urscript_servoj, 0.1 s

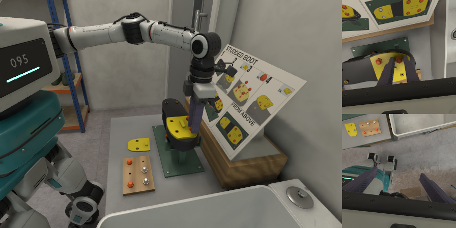R joints -17 129 76 110 -31 114 -114, 236 -229 446, 0 0 -100, 0 -100 0, 128. L joints 102 14 -101 57 104 -90 -120, 587 111 177, 0 0 -100, 31 -95 0, 27. Torso joints 326. Base. Camera 549 -387 536, -7 84 -54, 99 12 6
servoj([-0.3033, 2.2510, 1.3185, 1.9179, -0.5441, 1.9839, -1.9880]) # right
rq_move(0) # right
servoj([1.7836, 0.2396, -1.7619, 0.9871, 1.8187, -1.5689, -2.1031]) # left
rq_move(201) # left
set_torso([0.326])
set_base([0.000, 0.000, 0.0000])

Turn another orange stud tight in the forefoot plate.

servoj([1.7928, 0.2369, -1.7582, 0.9839, 1.8231, -1.5792, -2.0417]) # left
rq_move(191) # left
